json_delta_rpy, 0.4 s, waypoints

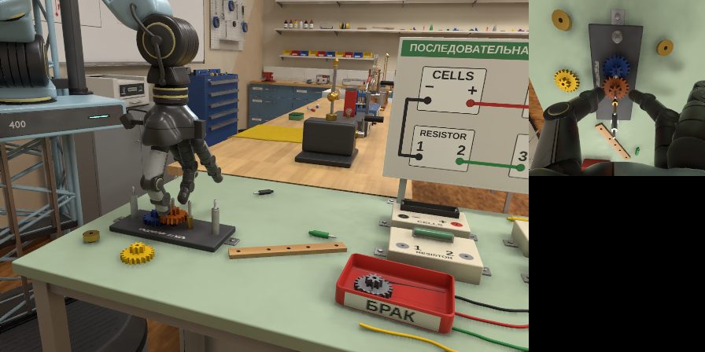R 661 34 888, -1 0 -100, -35 94 0, 40, tips 0 -32 176, 30 123 158, 0 31 178, -30 123 159. Camera 1235 -385 1148, -62 73 -29, 76 65 3

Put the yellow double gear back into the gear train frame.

{"arm": {"position": {"x": 11.3, "y": -27.1, "z": 50.5}, "rotation": {"roll": -0.4, "pitch": -0.4, "yaw": -28.2}, "thumb": {"thumb_x": 0.0, "thumb_y": -0.8, "thumb_z": 0.0}, "index": {"index_x": 0.0, "index_y": 1.3, "index_z": -1.0}, "middle": {"middle_x": 0.0, "middle_y": -0.3, "middle_z": 0.1}, "ring": {"ring_x": 0.0, "ring_y": 2.5, "ring_z": -2.5}}}
